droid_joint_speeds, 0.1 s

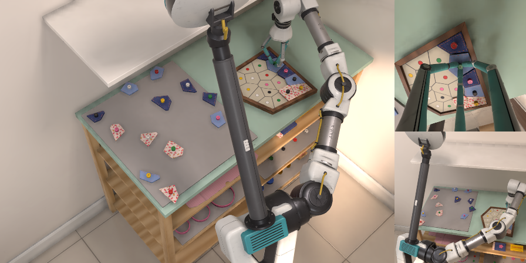R joints 146 48 -97 44 -87 108 -51, 786 -465 32, 0 0 -100, -69 -73 0, 10, tips 0 -12 199, 10 5 200, -10 6 200. Torso joints 14. Base. Camera -278 423 1445, 52 -26 -81, -45 -89 0

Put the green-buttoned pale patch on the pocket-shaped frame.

[0.00, 0.00, 0.00, -0.01, 0.00, 0.00, -0.01, 1.00, 0.000, -0.041, 0.015, 0.099, 0.048, 0.048, -0.083, 0.052, 0.037, -0.001, 0.000, 0.000, 0.00]
